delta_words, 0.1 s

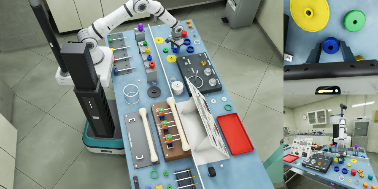R 185 1451 1405, 0 100 0, -66 0 75, 47. Base. Camera 1466, -4 82 56, 100 5 0

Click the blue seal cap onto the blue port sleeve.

R down 1 close 40 B500500500
